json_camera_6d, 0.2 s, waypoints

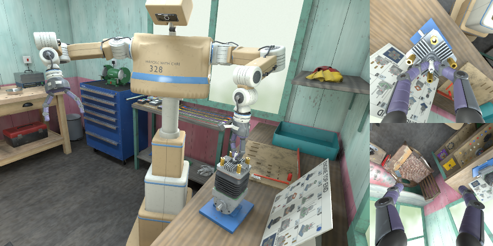R -492 -38 871, 25 97 1, 95 -25 18, 120, tips 0 -68 146, 0 68 147. L 198 127 829, -5 93 36, -22 -36 91, 5, tips 0 11 146, 0 -11 146. Base. Camera 1519, 6 -93 -36
{"right": {"position": [-0.492, -0.038, 0.871], "rotation": [-0.175, 0.032, 0.984, 0.953, -0.247, 0.178], "gripper": 0.120, "thumb": [0.000, -0.068, 0.146], "index": [0.000, 0.068, 0.147]}, "left": {"position": [0.198, 0.127, 0.829], "rotation": [-0.975, 0.028, -0.221, -0.216, -0.361, 0.907], "gripper": 0.005, "thumb": [0.000, 0.011, 0.146], "index": [0.000, -0.011, 0.146]}, "base": [0.000, 0.000, 0.000]}

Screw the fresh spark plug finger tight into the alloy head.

{"right": {"position": [-0.492, -0.038, 0.871], "rotation": [-0.175, 0.033, 0.984, 0.953, -0.246, 0.178], "gripper": 0.120, "thumb": [0.000, -0.068, 0.146], "index": [0.000, 0.067, 0.147]}, "left": {"position": [0.199, 0.127, 0.829], "rotation": [-0.998, -0.041, -0.044, -0.026, -0.360, 0.932], "gripper": 0.000, "thumb": [0.000, -0.004, 0.138], "index": [0.000, 0.009, 0.136]}, "base": [0.000, 0.000, 0.000]}
